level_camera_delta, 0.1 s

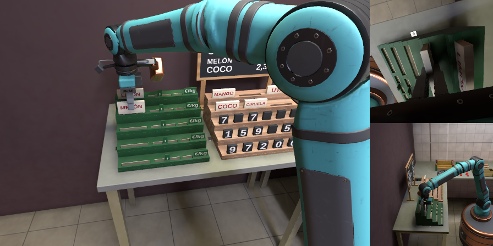R -179 417 711, 0 100 1, -18 -1 98, 10. Camera 526, 1 57 82, 100 -2 0

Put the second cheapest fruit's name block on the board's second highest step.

R500507501500500500490
